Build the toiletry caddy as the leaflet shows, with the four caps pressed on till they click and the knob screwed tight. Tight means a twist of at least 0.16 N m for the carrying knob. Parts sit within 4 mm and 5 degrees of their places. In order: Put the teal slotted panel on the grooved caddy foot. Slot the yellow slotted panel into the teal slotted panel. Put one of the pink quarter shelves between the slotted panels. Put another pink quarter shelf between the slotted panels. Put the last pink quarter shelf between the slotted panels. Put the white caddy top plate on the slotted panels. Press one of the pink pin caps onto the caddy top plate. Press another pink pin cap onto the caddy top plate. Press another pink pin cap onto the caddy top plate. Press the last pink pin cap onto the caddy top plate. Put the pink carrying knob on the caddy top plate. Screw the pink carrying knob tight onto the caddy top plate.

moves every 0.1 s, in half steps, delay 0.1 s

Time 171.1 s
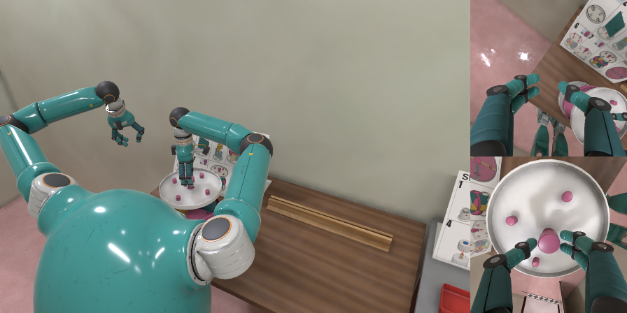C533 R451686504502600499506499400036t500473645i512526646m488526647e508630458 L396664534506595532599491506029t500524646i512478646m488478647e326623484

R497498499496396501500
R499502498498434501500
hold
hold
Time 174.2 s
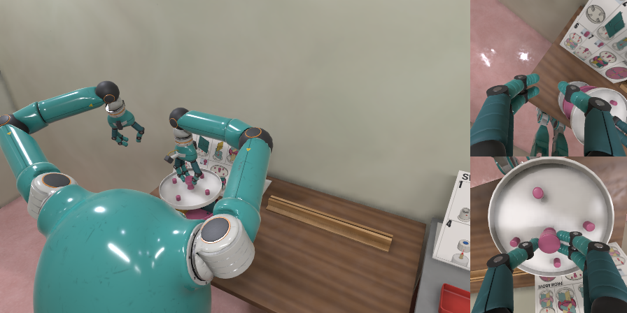C533 R451686504502600498431503572024t500479645i512520645m488519645e507625458 L396664534506595532599491506029t500524646i512478646m488478647e326623483

R497498499503612497500
R497498499503612497500e491486499
R498498501501612497500
R498498501501612497500
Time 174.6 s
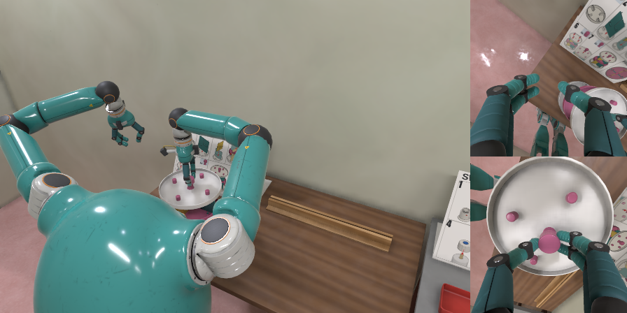C533 R451686503503600499506501600024t500479645i512520645m488519645e507622457 L397664534506595532599491506029t500524646i512478646m488478647e326623483

R498498501501612497500e493484499
R498498501503610497500
R501498502504612499500
R501498502504612499500e496482495
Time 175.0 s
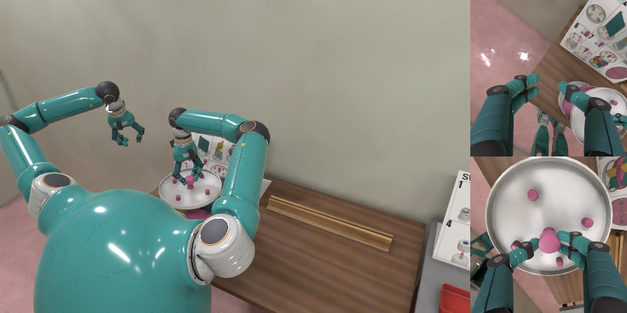C533 R450686504503600498578499562024t500479645i512520645m488520646e505619457 L396664534506595532599491506029t500524646i512478646m488478647e326623484

R501498502504612499500
R499498503503612497500
R501498502501586497500t500515495i500489497m500489497e493484499
R501498502502542499500t500499500i500499500m500499500
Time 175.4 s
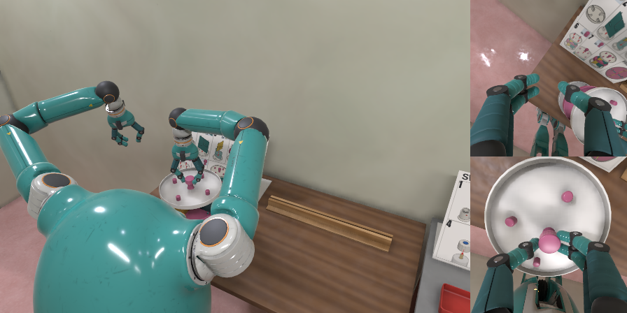C533 R450686504502600498599498484024t500479645i512520646m488520646e504616456 L396664534507595532599491506029t500524646i512478646m488478647e326623483

Rt500498500i500501500m500501500
Rt500497500i500502500m500502500
R500500500i500502500m500502500
hold
